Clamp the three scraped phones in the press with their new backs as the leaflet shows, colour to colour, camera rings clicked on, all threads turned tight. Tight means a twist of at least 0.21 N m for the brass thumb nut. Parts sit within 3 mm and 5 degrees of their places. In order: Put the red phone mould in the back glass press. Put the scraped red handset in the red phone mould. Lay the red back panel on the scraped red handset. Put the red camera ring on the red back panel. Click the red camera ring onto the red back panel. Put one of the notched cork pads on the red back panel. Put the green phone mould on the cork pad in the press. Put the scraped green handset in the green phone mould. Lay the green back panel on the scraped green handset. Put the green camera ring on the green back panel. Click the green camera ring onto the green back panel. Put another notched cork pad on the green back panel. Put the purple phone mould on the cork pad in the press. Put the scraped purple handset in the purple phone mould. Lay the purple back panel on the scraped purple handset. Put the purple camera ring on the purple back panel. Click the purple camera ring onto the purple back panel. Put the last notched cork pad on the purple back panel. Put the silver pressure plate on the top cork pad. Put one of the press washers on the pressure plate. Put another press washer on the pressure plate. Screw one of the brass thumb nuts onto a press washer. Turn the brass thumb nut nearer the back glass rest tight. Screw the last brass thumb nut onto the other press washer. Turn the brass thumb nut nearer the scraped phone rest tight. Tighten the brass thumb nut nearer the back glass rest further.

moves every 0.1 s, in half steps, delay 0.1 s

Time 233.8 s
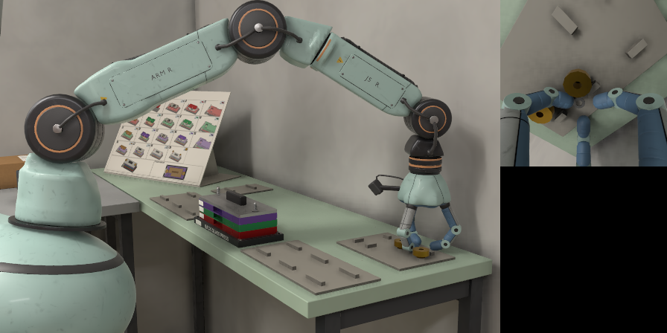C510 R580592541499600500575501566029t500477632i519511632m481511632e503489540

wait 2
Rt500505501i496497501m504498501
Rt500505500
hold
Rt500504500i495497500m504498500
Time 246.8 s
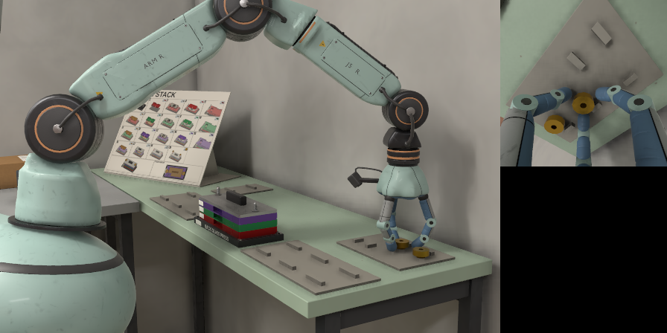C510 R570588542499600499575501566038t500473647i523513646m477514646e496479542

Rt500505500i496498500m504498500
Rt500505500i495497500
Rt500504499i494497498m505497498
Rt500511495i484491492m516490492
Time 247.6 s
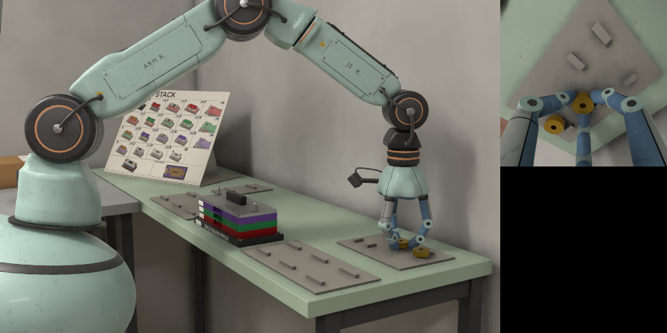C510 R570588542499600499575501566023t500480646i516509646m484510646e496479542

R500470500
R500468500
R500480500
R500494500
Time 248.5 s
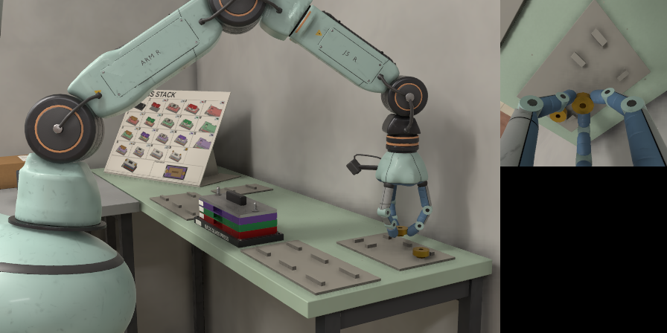C510 R569581542499600500574501567023t500480646i516509646m484510646e493474542

R434452517500432500500
R434456517500424500500i474487484m525484483
R434464517499422502500
R436474518499422502500
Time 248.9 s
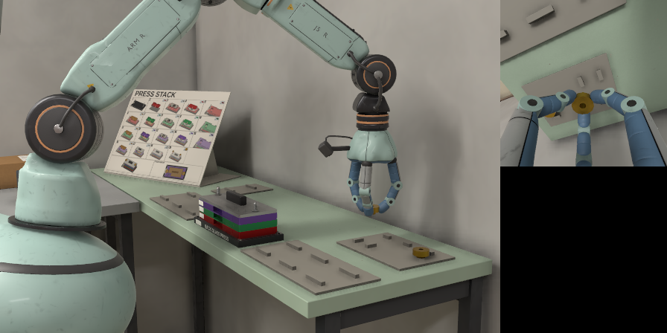C510 R554570546500600500533500594023t500480646i516509646m484510646e481461544

R437482516499422502500
R437486516499422502500
R436490518500422500500
R436496518500422500500
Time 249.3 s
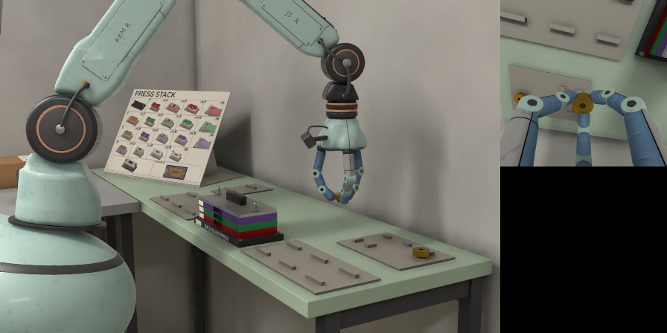C510 R542566549500600500482500598022t500480646i516510646m484509646e470453545

R434498517499422502500
R434500517499422502500
R434500517500422500500
R432500518500424500500
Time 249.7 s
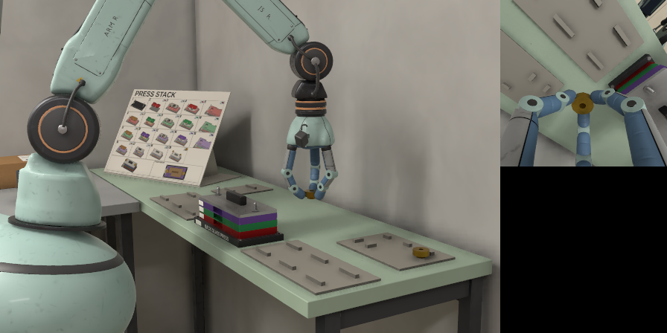C510 R526565554500600499425500566022t500480646i516510646m484509646e460447546

R429500519499424502500
R427498521499424502500
R425500520499428502500
R440502515500448500500
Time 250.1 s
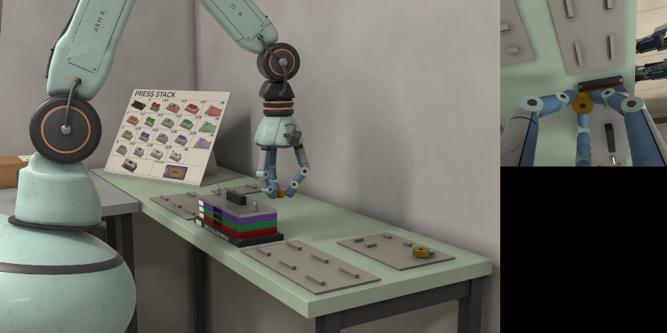C510 R511565558500600499401500514022t500480646i516510646m484509646e449443546

R457504512500468500500
R478502509499484502500
R490500505499494502500
hold
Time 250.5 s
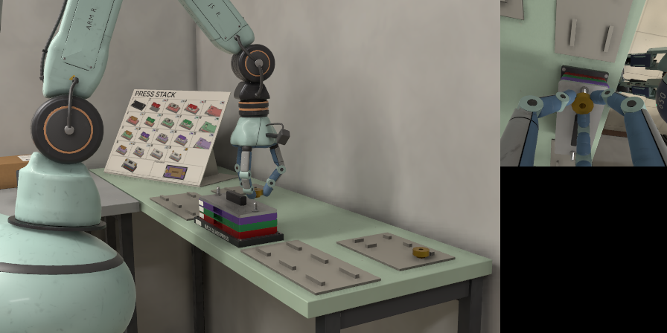C510 R501566561500600498401500486022t500480646i516510646m484509646e442441545

R500500500500500500500
Ri476487485m526485483
hold
R500500500
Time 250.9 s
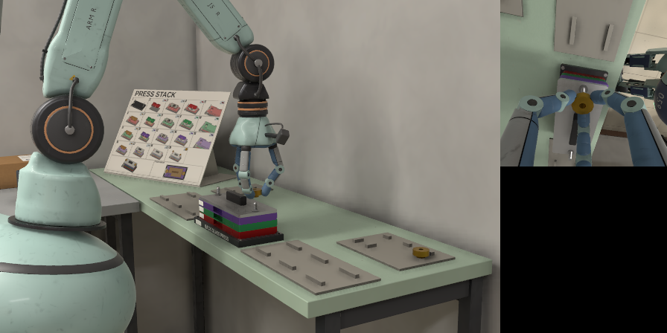C510 R500566561500600498401500485022t500480646i516510646m484510646e442441545

hold
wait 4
R501508498500508500500
R501518496502514501500
R501518498502512501500
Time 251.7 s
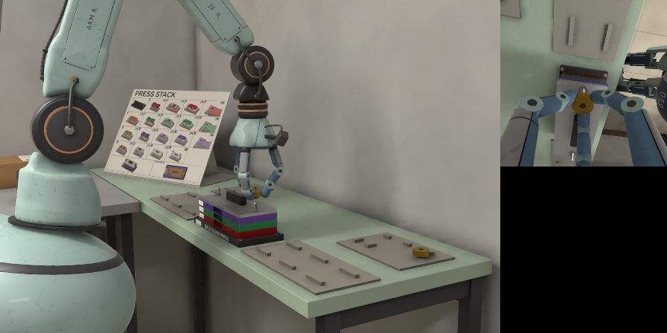C510 R500567561500600498401500489022t500480646i516510646m484510646e443441546

R501512498500508500500
R500506500500506500500
hold
hold
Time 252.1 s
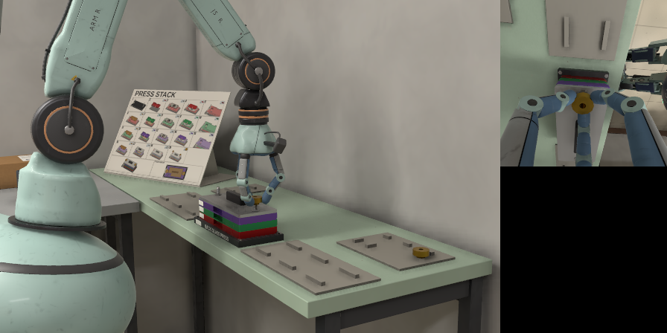C510 R501570560500600499400500495022t500480646i516510646m484510646e445442546

R500500500
R500502500
R500506500
R500510500
R500510500
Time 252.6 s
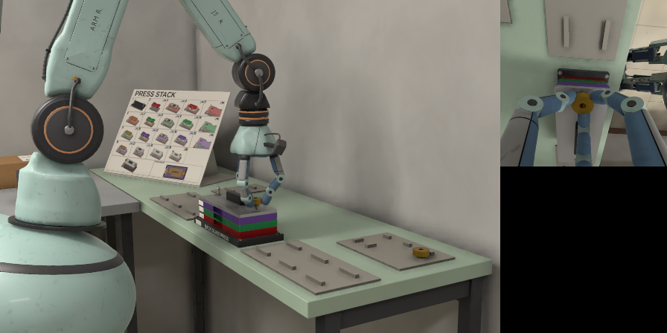C510 R501570560500600499400500495022t500480646i516510646m484510646e446442546

R500510500
hold
hold
hold
R500504500500508500500
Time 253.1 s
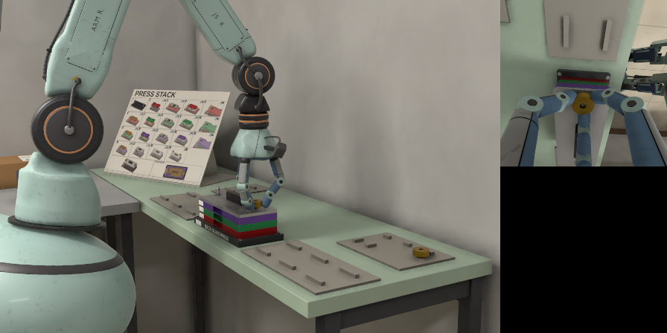C510 R501572560500600499400500495022t500480646i516510646m484510646e447442547

R500504500500546500500
R500504500500588500500
R500504500500608500500
R500504500500612500500
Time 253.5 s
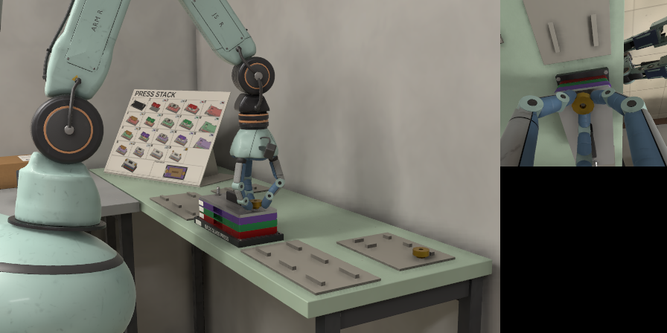C510 R501572560500600499404500528022t500481646i516510646m484510646e447442547

R500504500500612500500
R500504500500612500500
R501504498500612500500
R501504498500612500500
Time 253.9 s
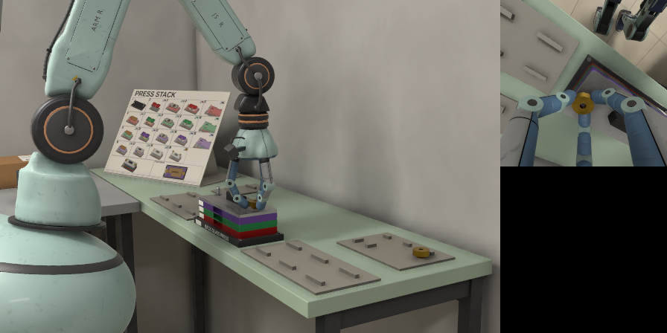C510 R501572561500600500447500585022t500481646i516510646m484510646e447442547

R501504498500614500500
R501504498500614500500
R501504498500612500500
R501502498500612500500t499518490i474488485
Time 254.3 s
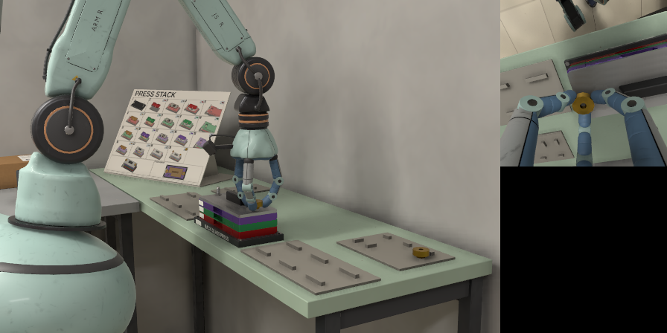C510 R501572561500600499538501593022t500481645i516510646m485511646e447442547

R499502497500610500500
R498504499502614501500
R498502499502614501500
R498502499500614500500i475487484m523482483
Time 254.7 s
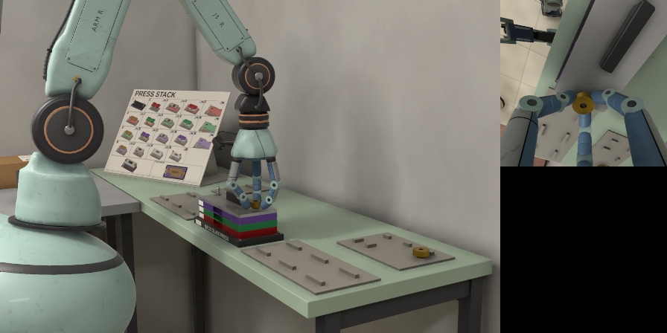C510 R501572561500600499590500544022t500481645i516511646m485511646e447442547

R498502499500610500500
R498502499500610500500
R498502499500612500500
R498502499500610500500
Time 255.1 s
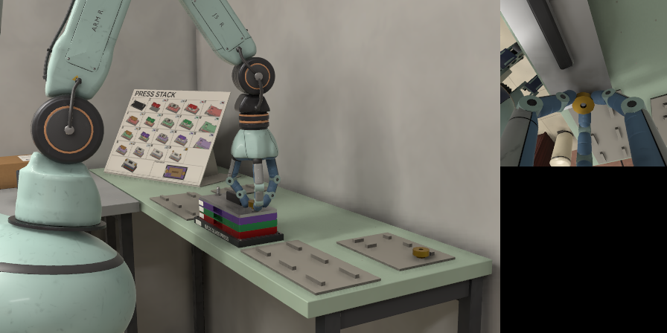C510 R501572560500600499588500452022t500481645i516511646m485511645e447442547

R498502499500612500500
R500502500500610500500
R500502500500612500500
R499502502501610498500
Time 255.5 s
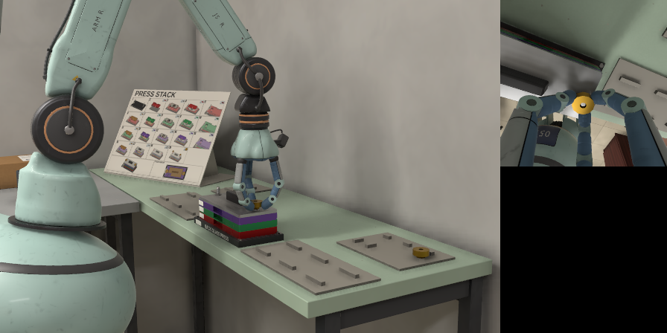C510 R501572560500600499524499403022t500480645i516511646m485510645e447442547

R499502502501612498500
R500502500500610500500
R500502500500610500500
R500502500500604500500
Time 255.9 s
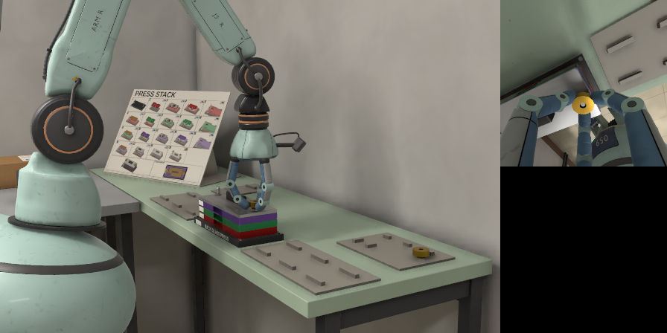C510 R501572560500600499444499417022t500480645i515511646m485510645e447442547

R502502501501564498500t499519491i476486485
R502502501500524500500
R502500501500504500500
hold
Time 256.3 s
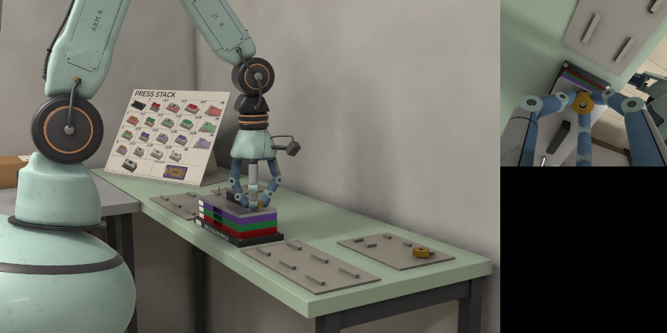C510 R501572560500600499411499454022t500480645i516511646m485510645e447442547

R502502501t499515493i482489489m518486488
Rt500505498i493496497m506495497
R502502501500500500500t500499500i501501500m499500500
Rt500497500i502502500m498501500
R500502500500492500500t500495500i504502500m496502500
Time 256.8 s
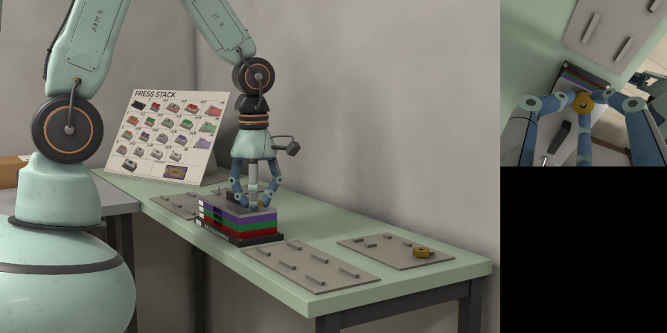C510 R501572560500600499411499455025t500479646i517511646m484511646e447442547

R500500500500452500500t500492500i507503500m492504500
R500500500500410500500t500495501i507503501m492503501
R500500500500392500500i505502501
R500500500500390500500i502500500
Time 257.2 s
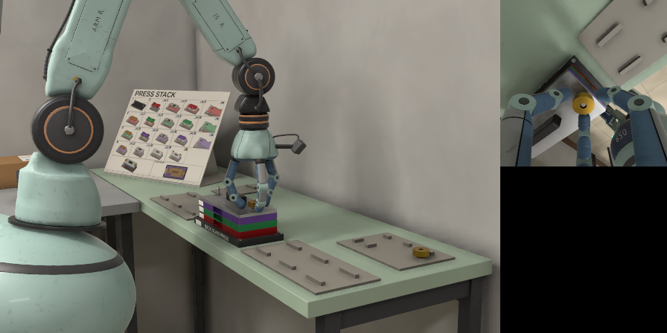C510 R501572560500600499439499420040t500472646i524515646m476514646e447442547

R500500500500390500500m499500500
R500500500500390500500
R500500500500388500500
R500500500500390500500t500499500
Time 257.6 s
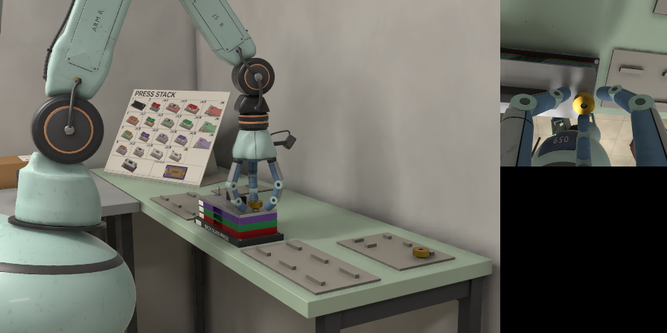C510 R501572560500600499518499402042t500472647i525514646m475515646e447442547

R500500500500390500500
R500500500499388502500
R502500501499390502500
R502500501500390500500
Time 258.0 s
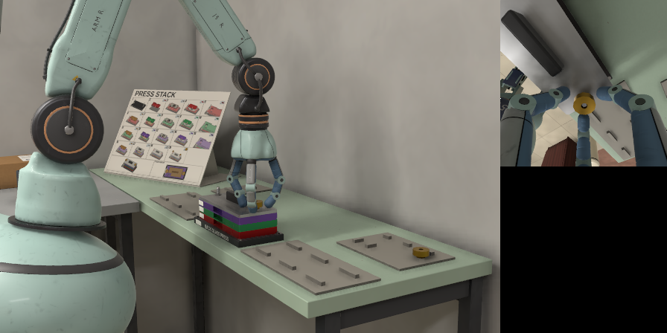C510 R501572560500600499585500447042t500471647i525514646m475515646e447442547

R501500498500390500500
R498500499500390500500
R500500500500388500500
R500500500500390500500
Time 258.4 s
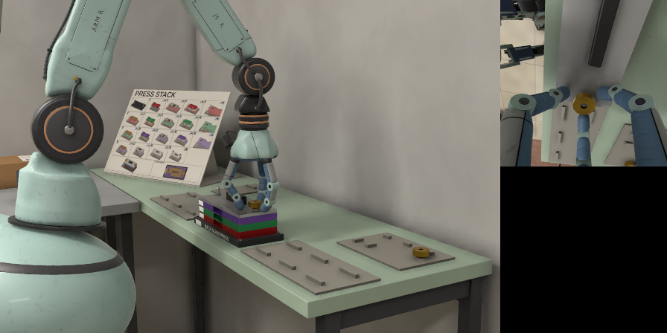C510 R501572560500600500599500517042t500471647i525514646m475515646e447442547

R500500500500390500500
R500500500498388499500
R500500500498388499500
R500500500499390502500
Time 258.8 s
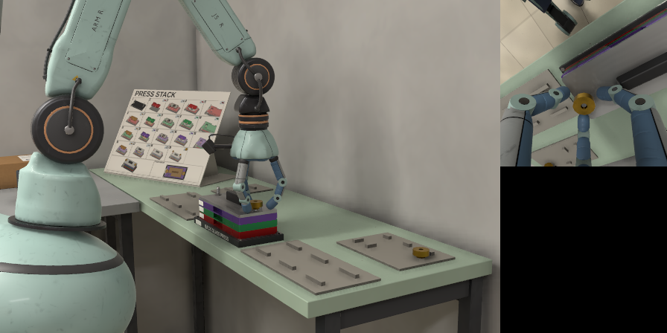C510 R501572560500600499553500585042t500471647i525514646m475515646e447442547

R500500500499390502500
R500500500500390500500
R500500500500390500500
R500500500500388500500
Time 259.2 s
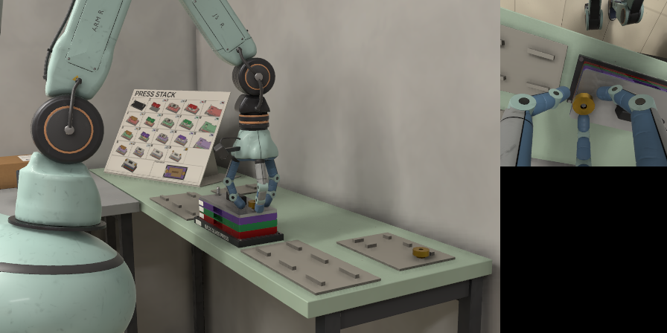C510 R501572560500600500464500593042t500471647i525514646m475515646e447442547

R500500500500390500500
R500500500500390500500
R500500500500388500500
R500500500498398499500
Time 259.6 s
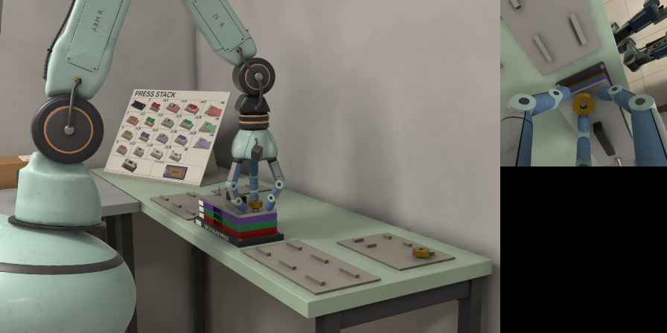C510 R501572560500600500411500545042t500471647i525514646m475515646e447442547

R500500500498436499500
R500500500500476500500
hold
hold
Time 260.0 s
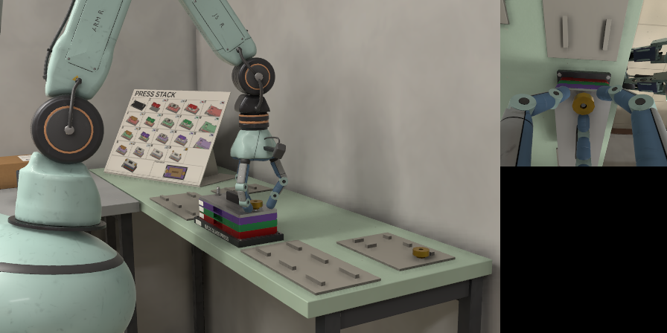C510 R501572560500600499400500497042t500471647i525514646m475515646e447442547

Rt500506500i496497500m505497500
Rt500512500i490494500m510494500
Rt500507500i495497500m505497500
Rt500507498i491495497m509495497
Rt500514493i483491491m517490490
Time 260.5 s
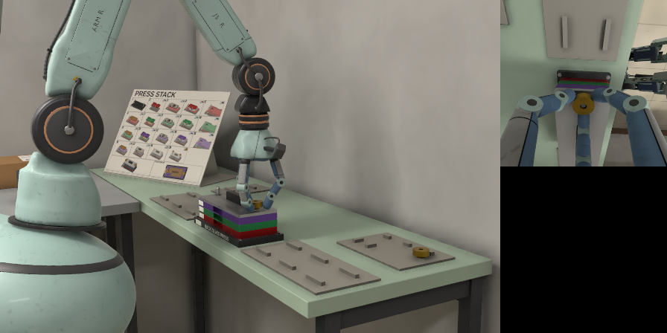C510 R501572560500600499400500497027t500479647i519510647m481511647e447442547

Rt500521488i474486483m526485482
Rt500516492i481489489m520489488
R498498499500508500500t500514493i483490490m518490490
R498498499500546500500
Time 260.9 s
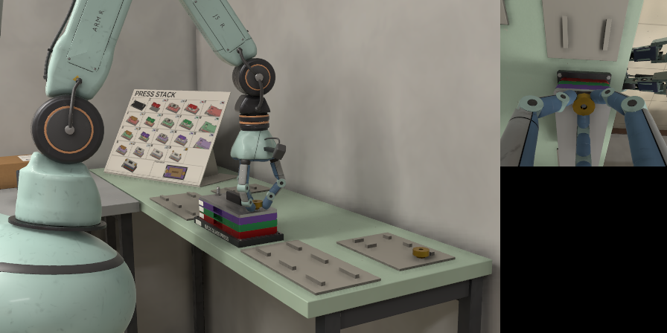C510 R501572560500600499400500498023t500481646i517509645m483510645e447443547

R498498499500588500500t500515492i481490489m519489489
R500498500500608500500t500518491i478489487m521487487
R500498500500612500500t500520490i476488485m524485485
R500498500501610498500t500521489i474487483m525485483
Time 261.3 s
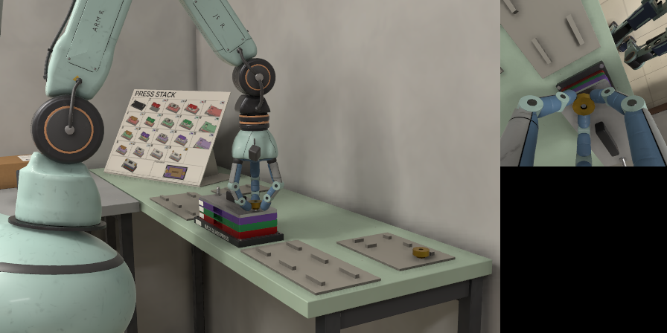C510 R501572560500600499419500558023t500480646i517508645m483510645e447443547

R500498500501612498500
R500498500500610500500m524484483
R500498500502612501500
R500498500500612500500
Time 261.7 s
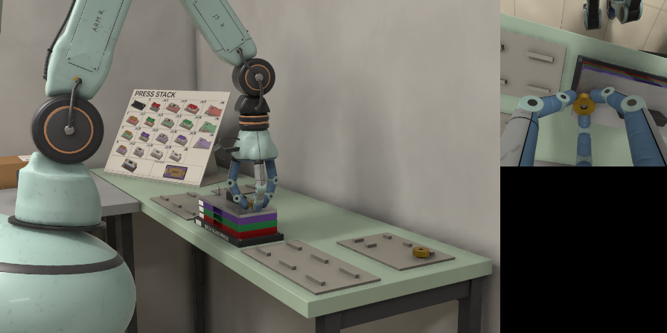C510 R501572560500600499489501599022t500481645i517508645m484511645e447443547

R500498500500610500500
R500498500501610498500
R500498500501610498500i473489483
R500498500500610500500
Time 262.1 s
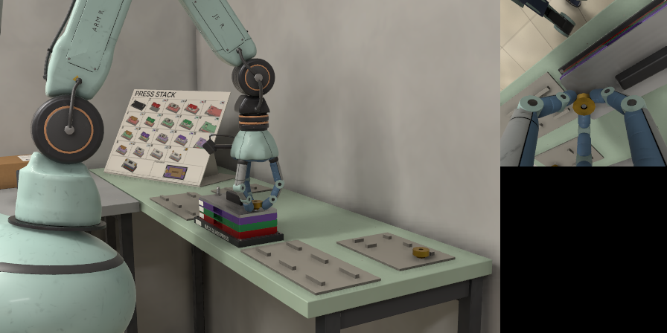C510 R501572560500600499559501581022t500481645i517508645m484511645e447443547

R500498500500610500500
R500498500501612498500
R501496498501610498500
R501496498500612500500t500520489m524483483
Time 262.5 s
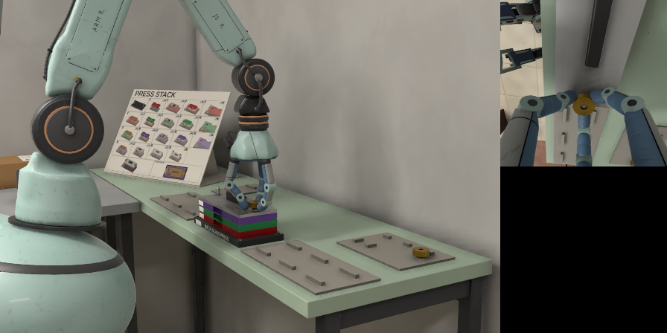C510 R501573561500600499599500511022t500481645i517509645m483510645e447443547

R501498498500612500500
R501498498501612498500
R501496498501610498500
R501496498500610500500
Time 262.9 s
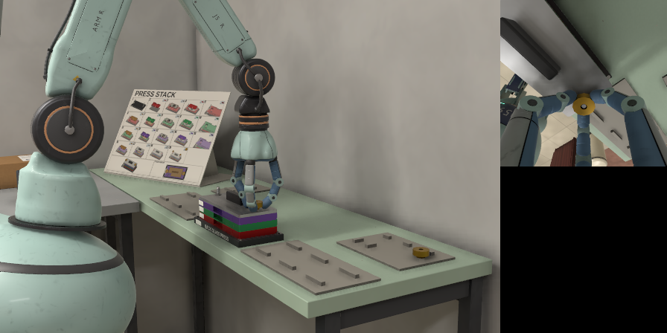C510 R501573561500600499567499426023t500481646i517509645m483509645e447443547

R501498498500612500500
R499496497500610500500
R499496497500612500500
R499496497500612500500
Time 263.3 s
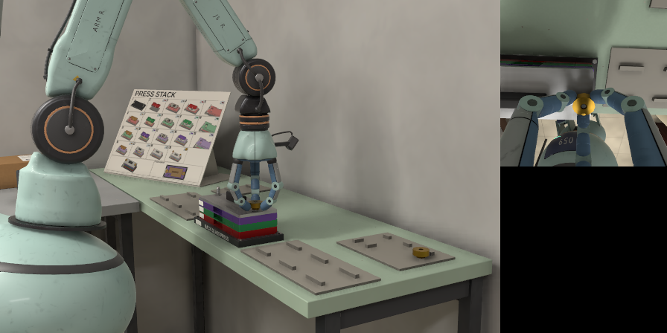C510 R501573561500600499490499400023t500481646i516509645m483509645e447443547

R498496499500612500500
R498496499500610500500
R498496499500602500500
R498496499500566500500
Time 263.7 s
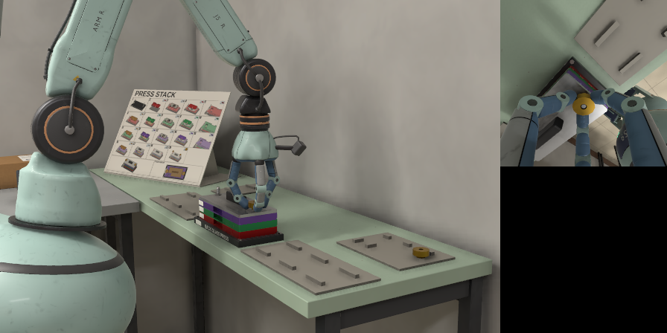C510 R501573560500600500420499440022t500481645i516510645m482508645e448443547

Ri475486483m525487484
R498496499498504499500
hold
hold
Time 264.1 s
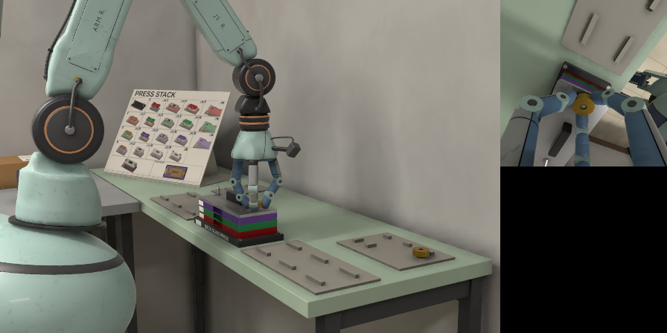C510 R501573560500600499410499457022t500481645i515510645m482508645e447443547

Rt500516492i481488488m520490489
Rt500505498i493496497m507497497
R498498499t500499500i501501500m499500500
R498500499500492500500t500497500i503502500m498501500
R498500499500454500500t500496500i504503500m496502500
R500500500500412500500t500493500i507504500m494505500
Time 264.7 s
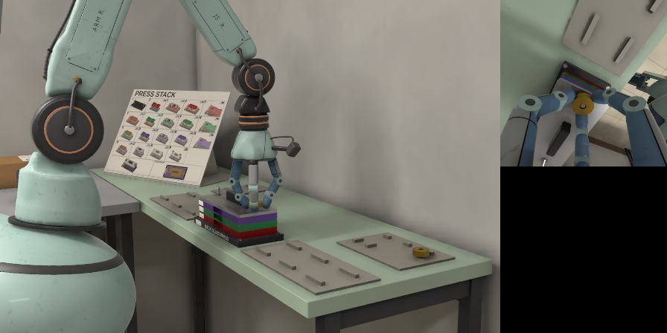C510 R501573560500600499413499451028t500477646i518511645m480508646e447443547

R500500500500392500500i506503501m495506501
R500500500499388502500i505502501m497504501
R500500500499390502500
R500500500500390500500m500501500
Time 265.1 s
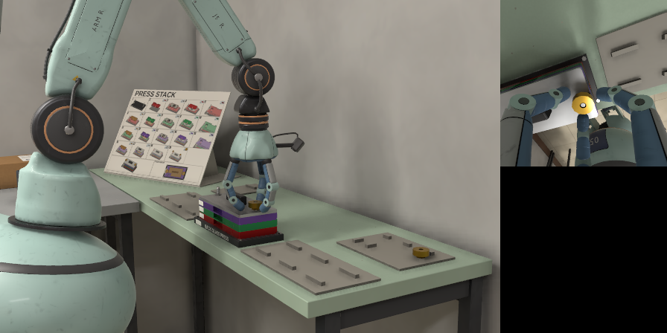C510 R501572560500600499475499403042t500471646i524515646m475514647e447442547

R500500500500390500500
R500500500500390500500
R500500500499388502500
R500500500499390502500
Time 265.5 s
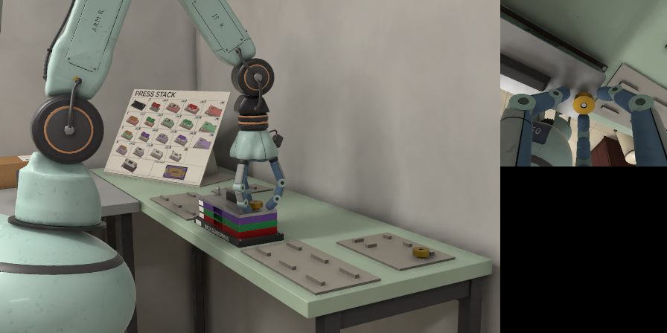C510 R501572560500600499555499416042t500471646i525515646m475514646e447442547

R500500500500390500500
R500500500500388500500
R500500500499388502500
R500500500499388502500
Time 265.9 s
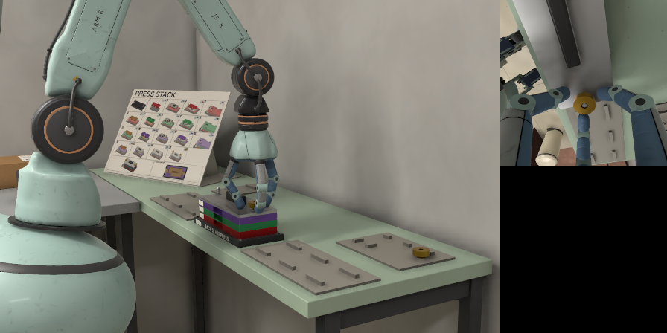C510 R501572560500600499599500485042t500471646i525515646m475514646e447442547

R500500500500390500500
R500500500500390500500
R500500500500390500500
R502500501500390500500
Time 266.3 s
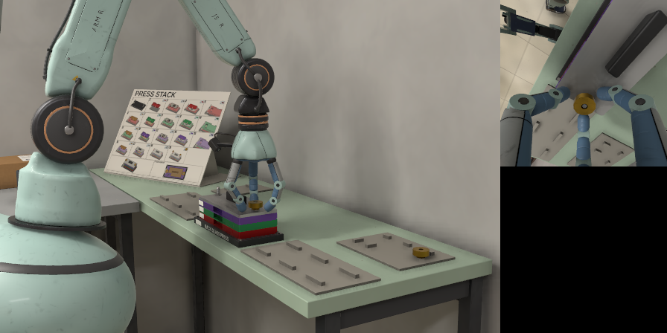C510 R501572560500600499578500563042t500471646i525515646m475514646e447442547

R500500500499390502500
R500500500499388502500
R500500500500388500500
R500500500500390500500
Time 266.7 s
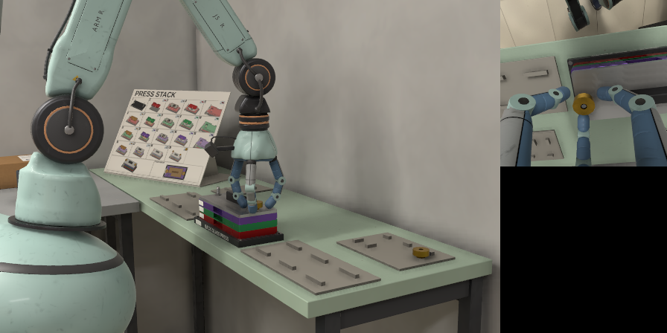C510 R501572560499600500505500600042t500471646i525515646m475514646e447443547

R500500500500390500500
R500500500500388500500
R500500500498388499500
R500500500498390499500
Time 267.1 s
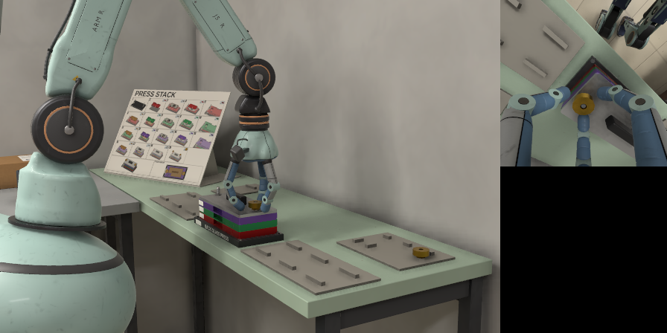C510 R501572560500600499429500571042t500471646i525515646m475514646e447443547

R500500500500390500500
R500500500500396500500
R500500500500436500500
R500500500500476500500
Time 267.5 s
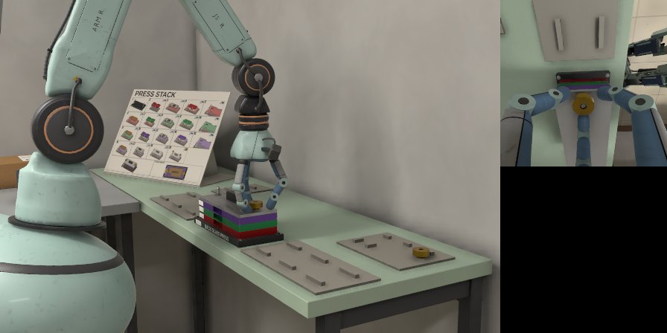C510 R501572560500600499400500508042t500471646i525515646m475514646e447443547

R500500500
hold
Rt500505500i495497500m505497500
Rt500511500i490494500m510494500
Rt500511500
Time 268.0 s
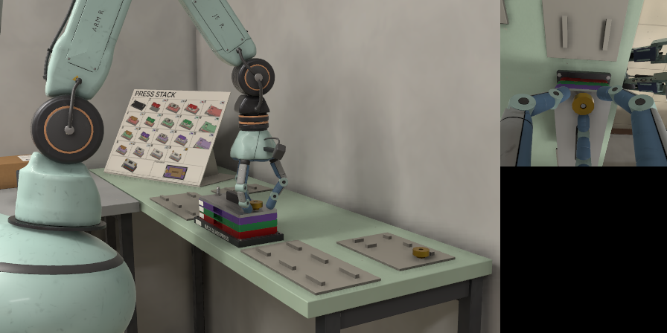C510 R501572560500600499400500497040t500472646i524514647m476514646e447442547

Rt500505498i493495497m507496497
Rt500512494i484490491m516491491
Rt500520489i475485483m526485483
Rt500521489i473484482m527485482
